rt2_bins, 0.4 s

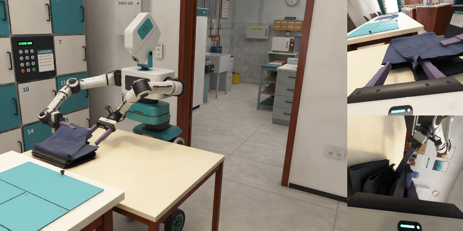R 536 -144 107, -3 100 -9, 0 9 100, 8. L 524 -15 72, 91 -2 -42, -2 -100 0, 100. Base. Camera 1635 1294 725, -79 -54 -29, -57 82 3

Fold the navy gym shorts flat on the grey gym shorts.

0 127 128 125 128 128 128 241 127 129 127 128 129 128 55 128 128 128
